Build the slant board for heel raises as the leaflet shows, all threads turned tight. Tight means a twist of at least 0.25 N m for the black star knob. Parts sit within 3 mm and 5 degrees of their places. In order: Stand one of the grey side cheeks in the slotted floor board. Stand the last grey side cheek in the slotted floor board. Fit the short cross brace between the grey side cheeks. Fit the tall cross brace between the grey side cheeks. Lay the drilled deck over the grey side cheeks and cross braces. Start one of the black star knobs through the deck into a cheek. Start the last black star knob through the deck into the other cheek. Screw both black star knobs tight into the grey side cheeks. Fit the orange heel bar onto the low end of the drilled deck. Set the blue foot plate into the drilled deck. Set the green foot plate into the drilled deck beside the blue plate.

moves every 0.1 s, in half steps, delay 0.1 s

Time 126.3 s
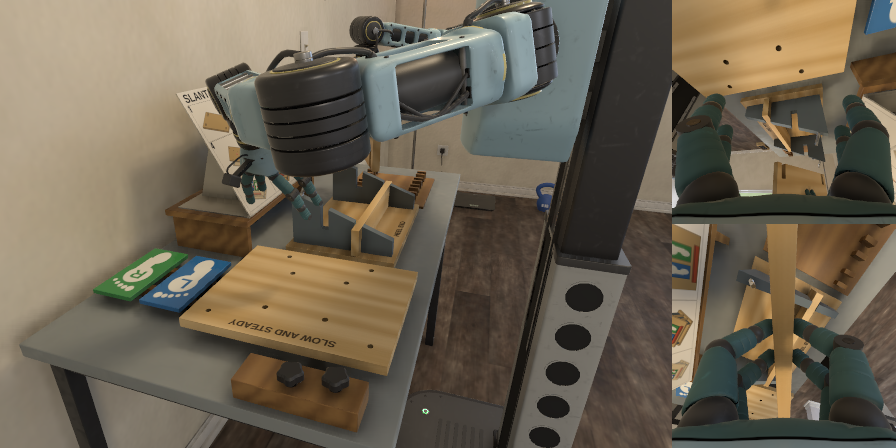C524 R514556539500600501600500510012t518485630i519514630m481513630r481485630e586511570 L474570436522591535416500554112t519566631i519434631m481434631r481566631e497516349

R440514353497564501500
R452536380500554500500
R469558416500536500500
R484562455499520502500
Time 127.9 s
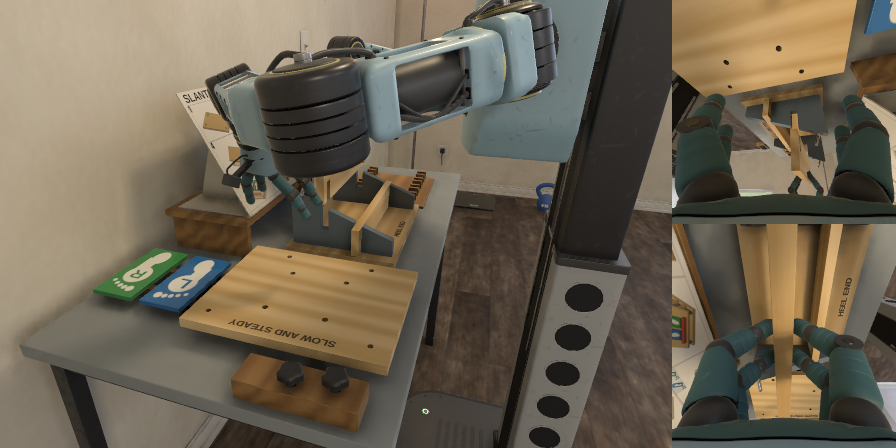C524 R503567514500600501596500470012t518486630i519514630m481513630r481485630e561523562 L474570436522591535416500554112t519566631i519434631m481434631r481566631e497516349

R504506500
R506516501498500499500
R506522501
R504528500
R504540500
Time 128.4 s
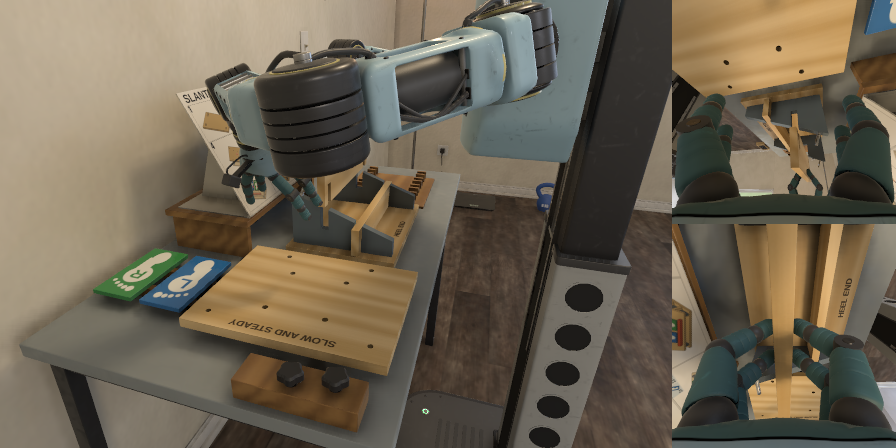C524 R503569514500600500596500471012t518486630i519514630m481513630r481485630e562523562 L474570436522591535416500554112t519566631i519434631m481434631r481566631e497516349

R503552499
R503560499
R503556499
R503542499
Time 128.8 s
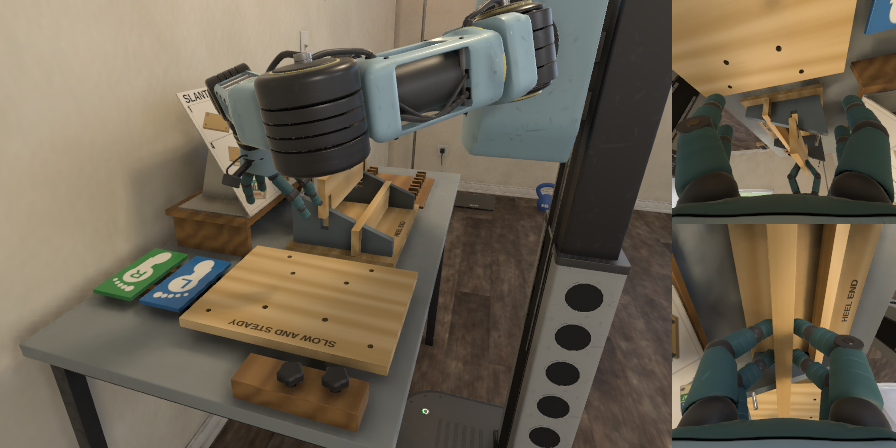C524 R504576514501600500596499470012t518485630i519514630m481513630r481485630e563526562 L474570436522591535416500554112t519566631i519434631m481434631r481566631e497516349

R503524499
R500510500
R497502501
R497500501
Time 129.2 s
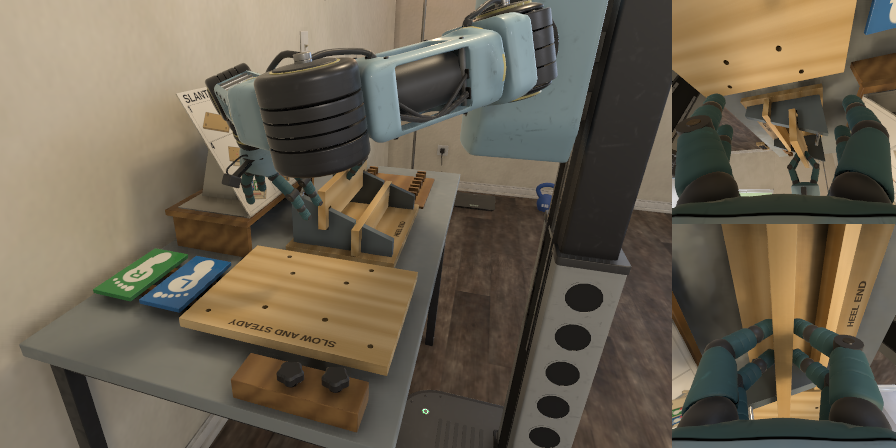C524 R504582514501600500596499470012t518486630i519514630m481513630r481485630e563528562 L474570436522591535416500554112t519566631i519434631m481434631r481566631e497516349

R497502501
R500510500i501476487m501476487r501523488
R503522499
R503542499
